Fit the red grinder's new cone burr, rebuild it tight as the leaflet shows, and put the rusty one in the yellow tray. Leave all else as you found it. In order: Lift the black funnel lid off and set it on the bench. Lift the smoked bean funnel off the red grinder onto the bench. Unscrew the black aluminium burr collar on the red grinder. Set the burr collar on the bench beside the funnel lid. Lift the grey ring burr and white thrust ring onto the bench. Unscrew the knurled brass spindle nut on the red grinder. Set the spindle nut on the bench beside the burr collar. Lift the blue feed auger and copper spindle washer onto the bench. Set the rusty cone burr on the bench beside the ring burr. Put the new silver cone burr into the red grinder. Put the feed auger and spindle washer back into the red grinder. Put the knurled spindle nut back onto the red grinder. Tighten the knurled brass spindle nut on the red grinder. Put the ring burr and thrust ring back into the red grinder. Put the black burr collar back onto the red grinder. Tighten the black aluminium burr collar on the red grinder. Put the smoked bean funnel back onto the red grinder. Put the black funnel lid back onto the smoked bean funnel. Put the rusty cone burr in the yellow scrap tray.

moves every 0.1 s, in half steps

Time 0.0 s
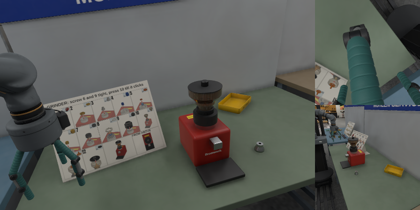C526 R422596350499600500524500403128e419508292

hold
R500496500
R500486500e500488500
R500474500e500472500
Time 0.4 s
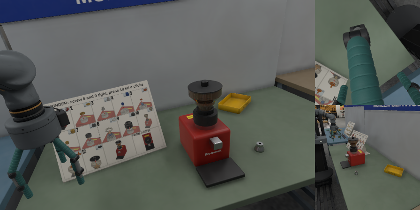C526 R422595350499600500524500403128e419507292

R500464500e500460500
R500454500e500458500
R500448500e501456498
R500450500e501456498
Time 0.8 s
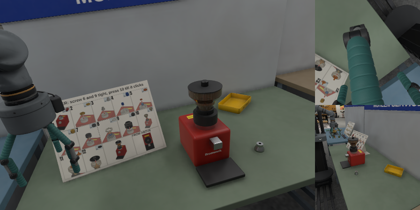C526 R422583350499600500524500403128e419498292

R500452500e500454500
R500456500e499454502
R500462500e500460500
R500462500e500462500
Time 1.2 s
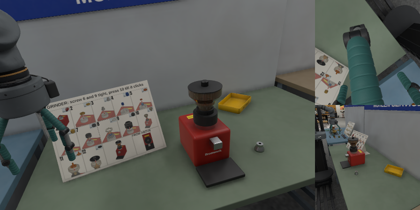C526 R422574350499600500524500403128e419488292

R501460498e500460500
R500460500e500460500
R499462502e500462500
R499460502e500460500
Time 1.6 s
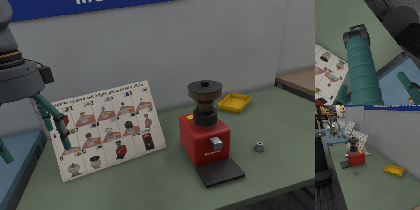C526 R422565350499600500524500403128e419479292

R500458500e500456500
R501458498e500454500
R500462500e500458500
R499472502e501464503
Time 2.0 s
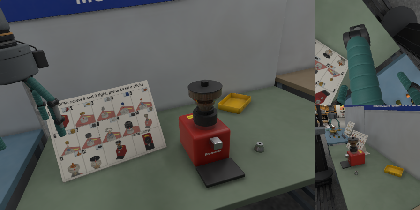C526 R422558350499600500524500403128e419470292

R500484500e500478504
hold
R500500500
hold
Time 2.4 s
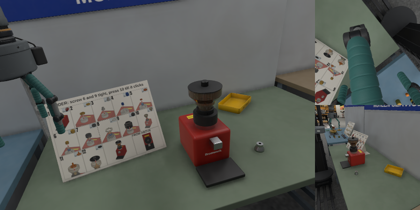C526 R422556350499600500524500403128e419467292

hold
R518490484500500500460
R537482470500500500460
R554474454500500500460
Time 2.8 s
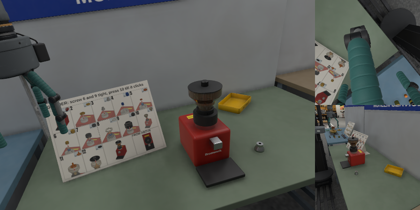C526 R427553345499600500524500403122e420466289

R563468444500500500460
R566466441500500500460
R566468441498500499460
R566468446498500499460
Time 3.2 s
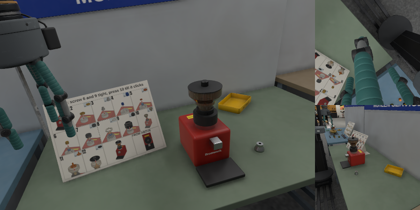C526 R441546333499600501525501403087e423464278

R562470450
R548476459
R534484471
R517492485
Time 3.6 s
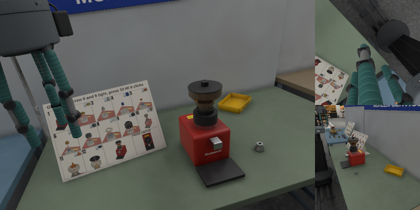C526 R451541325499600501525501403061e425463272

hold
R500500500
R500500500498500499500
hold
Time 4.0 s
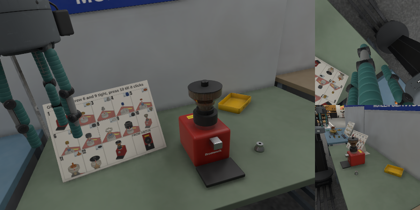C526 R451541325500600500525500403061e425463272

hold
hold
B502500502
B504500505
B508500509
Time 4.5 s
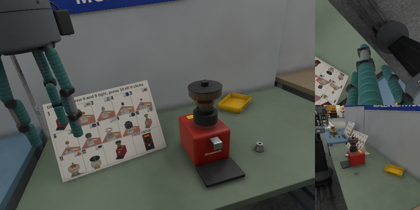C526 R451541325500600500525500403061e426463273

B511500512
B514500516
B517499520
B521499523
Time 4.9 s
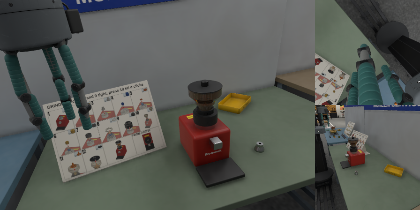C526 R453541330500600500529500404061e431463277

B525499526
B528498530
B531497533
B535495536
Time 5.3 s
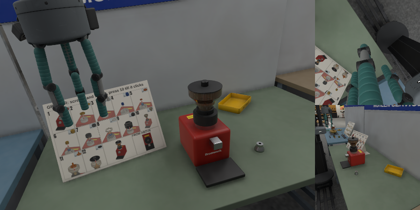C526 R459541341500600500538500408061e441463285

B539494539
B542493541
B545490544
B548488547
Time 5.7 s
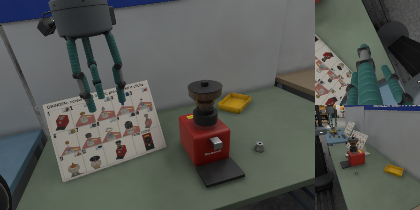C526 R465541353500600500548500412061e455463297

B551486549
B554483551
B556480553
B558476555
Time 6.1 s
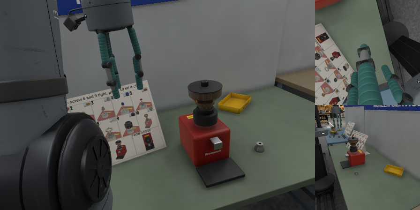C526 R473541368500600500561500420061e473463311

B559472557
B561469558
B562466559
B561461560
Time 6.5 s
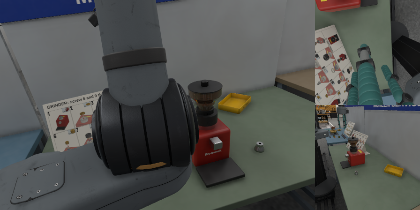C526 R485541385500600500575500434061e494463327

B560458561
B560455561
B558451562
B555449562
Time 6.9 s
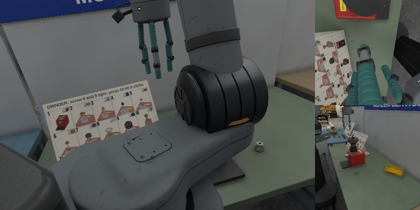C526 R496541397500600500586500449061e516463341

B553447562
B550445561
B546443561
B542442560
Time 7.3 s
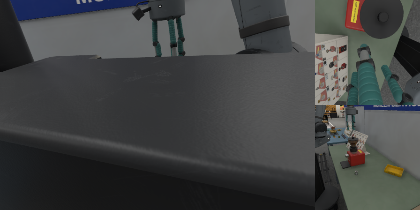C526 R507541405500600500594500466061e536463354

B539442559
B536442558
B531443557
B527444555
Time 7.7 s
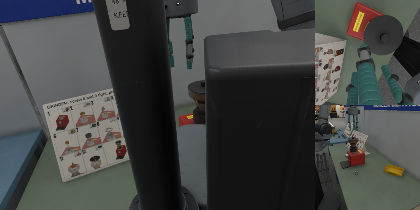C526 R516541410500600500599500483061e554463364

B524446553
B521447551
B517450549
B514453546
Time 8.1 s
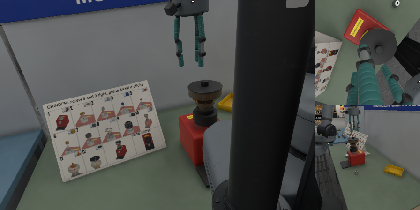C526 R524541410500600500600500498061e568463371

B512456544
B509459541
B507463539
B506466536
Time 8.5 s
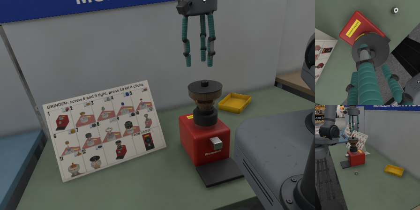C526 R528541408500600500600500510061e578463375

B504469533
B502473529
B502476526
B502480523
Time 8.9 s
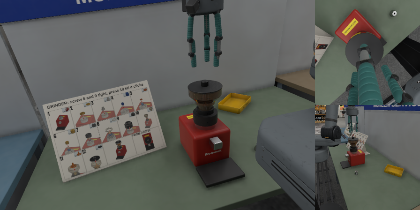C526 R532541405500600500598500519061e584463377

B501483519
B500486515
B500489512
B500493509
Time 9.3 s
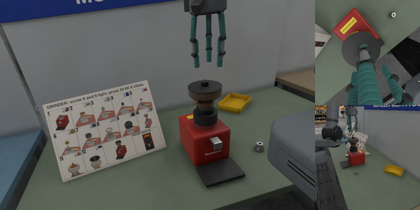C526 R534541403500600500597500525061e587463378

B500496505
hold
hold
E500501
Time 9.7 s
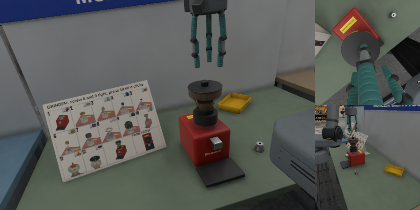C526 R534541403500600500597500526061e587463378

E497514
E492541
E486575
E481603
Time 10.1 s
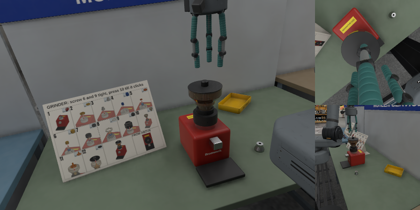C526 R534541403500600500597500526061e587463378

E479618
E479613
E483591
E489557
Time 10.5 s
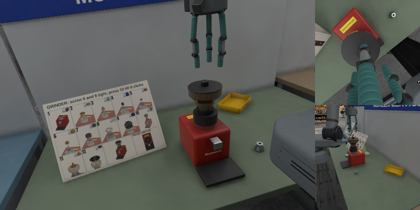C526 R534541403500600500597500526061e587463378

hold
hold
hold
hold
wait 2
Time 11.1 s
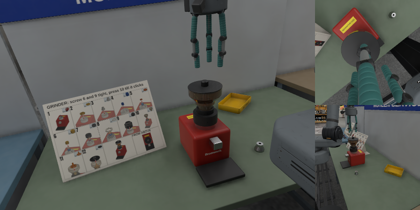C526 R534541403500600500597500526061e587463378

R493518502500500500477
R488538507
R485554508
R488560507
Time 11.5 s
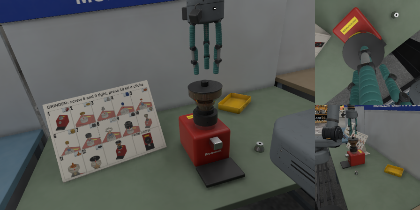C526 R532548404500600500597500526048e584464380

R493556502
R498544501
R500524500
R500508500
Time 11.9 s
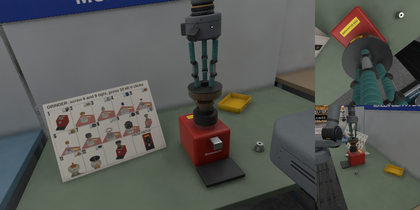C526 R531558405500600500597500526038e581466381

hold
R500500500500500500475
hold
R500500500
hold
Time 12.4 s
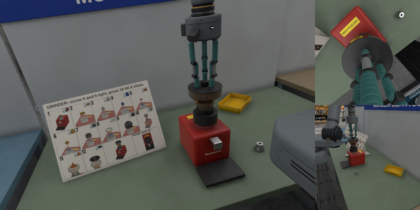C526 R531558405500600500597500526036e582466381

hold
hold
hold
hold
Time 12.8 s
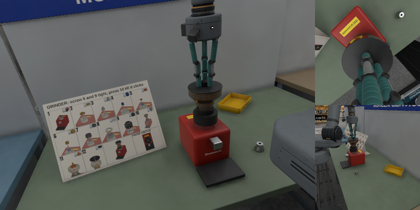C526 R531558405500600500597500526023e582466381

hold
hold
hold
hold
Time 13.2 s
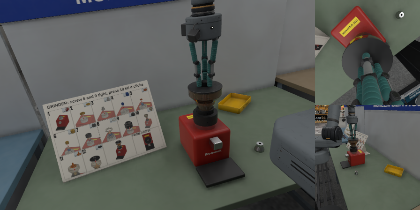C526 R531558405500600500597500526023e582466381

R500478500
R498458499
R485448496
R467454493
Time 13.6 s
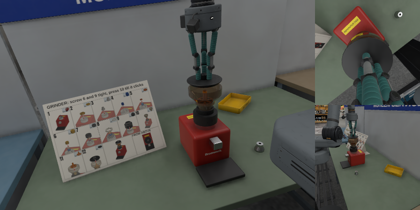C526 R530551404500600500597500526022e582465380

R437478486
R414504481
R402524478502502501500
R400536478
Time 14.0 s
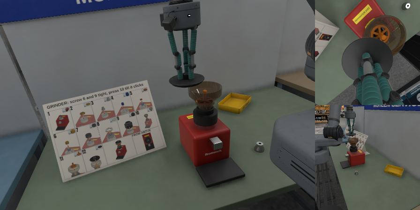C526 R513550400501600499597499525022e568468381

R408550480
R416562482
R429576486
R441588487
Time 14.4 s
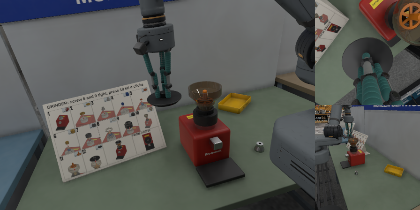C526 R495563396501600500597499525022e550476381

R459596490e457548504
R471602492e463554506
R484606497
R492606498
